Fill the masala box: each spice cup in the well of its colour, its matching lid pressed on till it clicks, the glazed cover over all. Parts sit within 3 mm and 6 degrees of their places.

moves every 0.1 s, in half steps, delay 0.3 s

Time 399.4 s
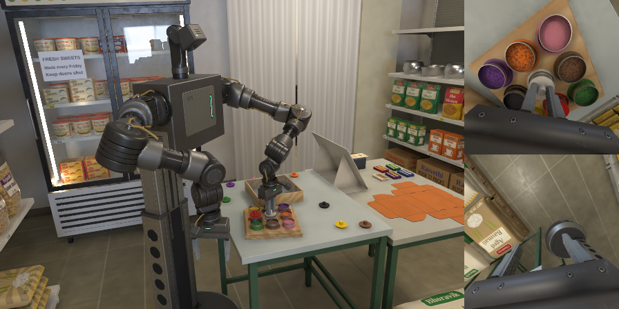C518 R476654469500600500401500513080e431554442 L532681587500600500430500429028e569585628

L502482502
L508462505
L536460519
L563468535500500500504
L586480547
L599490553
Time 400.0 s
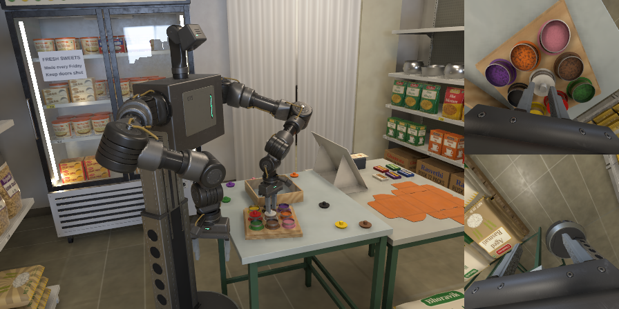C518 R476654469500600500401500513080e431554442 L535675589500600500430500429028e571580630

L603498555
L603500555e507472578
L603502553
L603508555
L603514555
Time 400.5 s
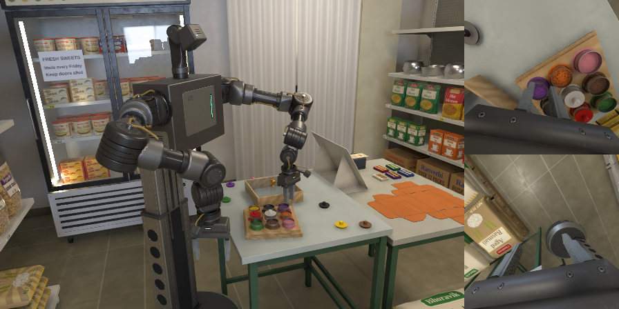C518 R476654470500600500401500513080e431554442 L559673602500600500430500429028e575572652

L601516555
L601520553
L597524552
L582530543
L565532534
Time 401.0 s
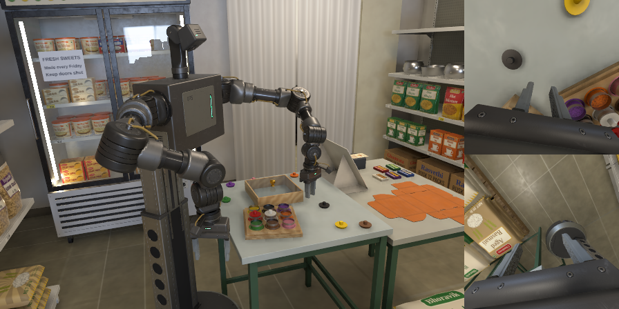C518 R476654470500600500401500513080e431554442 L586676616500600500430500429032e575570663

L536532519
L515528509
L504518502
hold
hold
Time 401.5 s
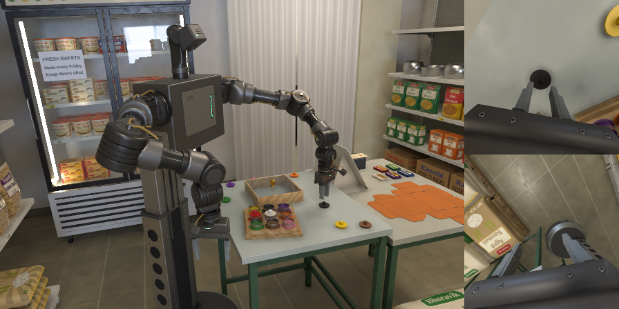C518 R476654469500600500401500513080e431554442 L600684623500600500430500429032e574575662

L498500500
hold
L500510500
L500530500
L500540500
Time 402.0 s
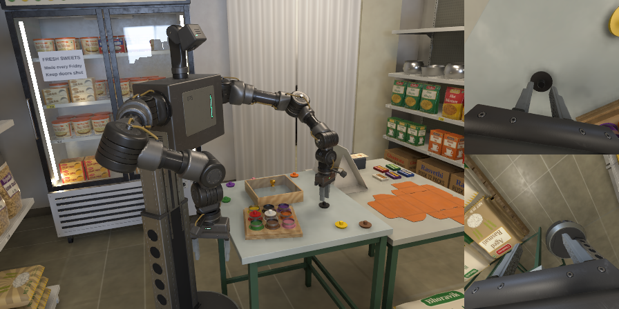C518 R476654469500600500401500513080e431554442 L600685623500600500430500429032e574575662

L500534500
L500518500
L498508500
hold
hold
